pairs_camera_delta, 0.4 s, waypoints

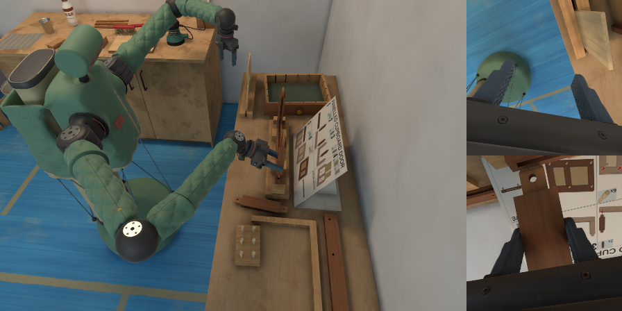R 186 29 1207, 87 39 29, 11 -75 66, 50. L -27 -477 1512, 3 66 75, 73 49 -47, 74. Base. Camera 1096, -3 -66 -75

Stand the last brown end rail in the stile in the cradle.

R: position x=+0 y=+12 z=+13 rotation rx=-0.1 ry=+0.0 rz=+0.1 grip=-10 | L: position x=+0 y=+0 z=+0 rotation rx=+0.1 ry=+0.0 rz=+0.0 | base forward=+0 left=+0 turn_left=+0.0
